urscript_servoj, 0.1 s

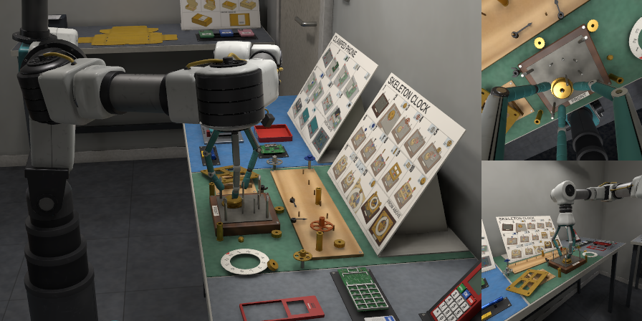R joints 107 46 -100 120 -85 84 47, 413 -108 67, 0 0 -100, -90 -44 0, 46, tips 0 -29 200, 25 15 200, -25 15 200. Torso joints 261. Camera 178 -1413 683, 17 91 -38, 98 -19 -1
servoj([1.8663, 0.7956, -1.7425, 2.0990, -1.4903, 1.4711, 0.8283])
rq_move(188)
set_thumb([0.000, -0.029, 0.200])
set_index([0.025, 0.015, 0.200])
set_middle([-0.025, 0.015, 0.200])
set_torso([0.261])

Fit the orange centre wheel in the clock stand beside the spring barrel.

servoj([1.9323, 0.8429, -1.7053, 2.0250, -1.4080, 1.5435, 0.6687])
rq_move(187)
set_thumb([0.000, -0.030, 0.200])
